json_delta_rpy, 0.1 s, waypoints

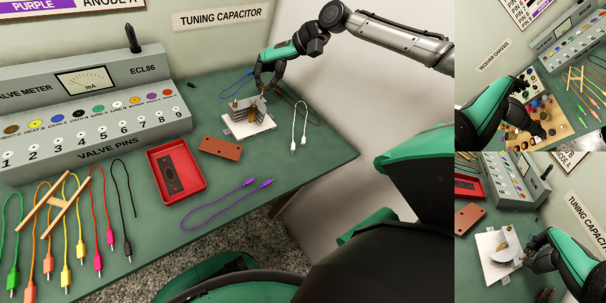R 506 -383 918, 0 1 -100, 77 64 1, 6, tips 15 36 124, 24 58 126, 6 57 126, -10 42 58, -22 41 53. L 320 378 1071, 0 0 -100, -100 0 0, 96, tips 15 12 123, 21 -106 124, 4 -106 125, -13 -107 122, -28 -104 102. Base. Head -28 47. Camera 134 -37 1259, 49 -32 -82, -46 -89 7

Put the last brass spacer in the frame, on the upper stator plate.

{"right": {"position": {"x": -0.4, "y": -0.6, "z": -4.3}, "rotation": {"roll": 0.9, "pitch": 0.2, "yaw": -0.3}, "grip": 0.00, "thumb": {"thumb_x": 0.7, "thumb_y": 6.4, "thumb_z": -1.8}, "index": {"index_x": -0.8, "index_y": -3.8, "index_z": -1.2}, "middle": {"middle_x": -0.1, "middle_y": -3.5, "middle_z": -1.4}, "ring": {"ring_x": -0.1, "ring_y": 0.2, "ring_z": 0.2}, "little": {"little_x": 0.7, "little_y": 0.0, "little_z": 0.8}}, "left": {"position": {"x": 0.6, "y": -0.1, "z": 0.0}}, "base": {"forward": 0.2, "left": -0.2, "turn_left": 0.0}}
